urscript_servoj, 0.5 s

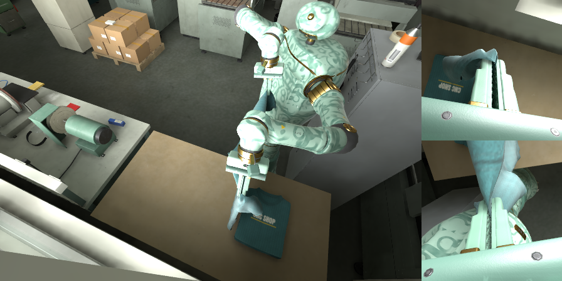R joints 120 -8 -82 87 152 -96 68, 245 167 714, -10 23 -97, 85 -48 -20, 3. L joints 124 63 -108 74 113 -122 -73, 476 586 711, 17 47 -87, 88 -47 -8, 3. Torso joints 646. Base. Camera 619 785 1283, -12 -57 -81, -98 18 2
servoj([2.0918, -0.1438, -1.4366, 1.5247, 2.6570, -1.6731, 1.1792]) # right
rq_move(249) # right
servoj([2.1591, 1.1048, -1.8936, 1.2996, 1.9791, -2.1321, -1.2769]) # left
rq_move(248) # left
set_torso([0.646])
set_base([0.000, 0.000, 0.0000])

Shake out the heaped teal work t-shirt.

servoj([2.0919, -0.1451, -1.4371, 1.5212, 2.6584, -1.6745, 1.1788]) # right
rq_move(248) # right
servoj([2.1574, 1.1049, -1.8925, 1.2975, 1.9759, -2.1286, -1.2822]) # left
rq_move(255) # left
set_base([-0.008, 0.016, -0.0366])
